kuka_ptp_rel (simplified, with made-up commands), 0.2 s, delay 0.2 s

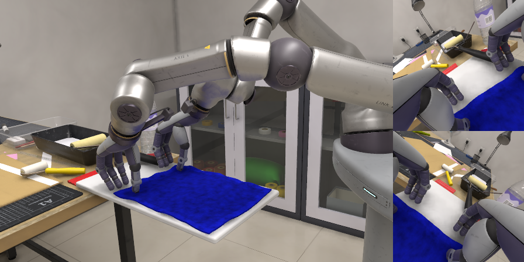R joints -26 50 106 -87 46 136, 604 -41 837, 7 10 -99, 79 -61 0, 37, tips 17 25 137, 25 78 138, 6 78 138, -14 79 134. L joints -11 69 37 11 54 -44, 702 60 834, -10 -8 -99, -66 75 0, 36, tips 16 -25 137, 25 -77 138, 5 -77 137, -14 -78 133. Camera 571 850 1173, -4 -96 -27, -100 5 -5

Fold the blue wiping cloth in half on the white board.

R: PTP_REL {A1 0.08, A2 0.02, A3 -0.04, A4 -0.06, A5 -0.03, A6 -0.03}
L: PTP_REL {A1 -0.03, A2 -0.30, A3 0.14, A4 -0.04, A5 0.14, A6 0.07}
L: GRIP(36.2)
L: SET_thumb({thumb_x 0.3, thumb_y -1.3, thumb_z -0.1})
